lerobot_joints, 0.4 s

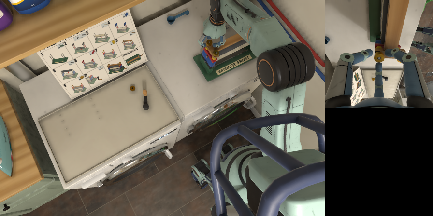R joints 13 25 86 2 62 -163, 518 -118 200, 0 1 -100, -86 51 0, 34, tips 0 -25 147, 21 12 146, -22 13 146. Torso joints 287. Base. Camera 125 349 1125, 25 -15 -96, -51 -86 0
{"j1.pos": 13.0, "j2.pos": 25.0, "j3.pos": 86.0, "j4.pos": 2.1, "j5.pos": 62.1, "j6.pos": -163.5, "grip.pos": 24, "thumb_x.pos": 0.0, "thumb_y.pos": -25.0, "thumb_z.pos": 146.6, "index_x.pos": 21.4, "index_y.pos": 12.1, "index_z.pos": 146.5, "middle_x.pos": -21.9, "middle_y.pos": 12.9, "middle_z.pos": 146.4, "t1.pos": 286.5, "forward.pos": 0.0, "left.pos": 0.0, "turn_left.pos": 0.0}

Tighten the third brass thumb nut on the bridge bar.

{"j1.pos": 13.0, "j2.pos": 25.1, "j3.pos": 86.1, "j4.pos": 2.1, "j5.pos": 61.9, "j6.pos": -163.3, "grip.pos": 11, "thumb_x.pos": 0.0, "thumb_y.pos": -16.4, "thumb_z.pos": 146.5, "index_x.pos": 14.9, "index_y.pos": 8.7, "index_z.pos": 146.4, "middle_x.pos": -15.4, "middle_y.pos": 9.4, "middle_z.pos": 146.3, "t1.pos": 286.5, "forward.pos": 0.1, "left.pos": 0.0, "turn_left.pos": 0.0}
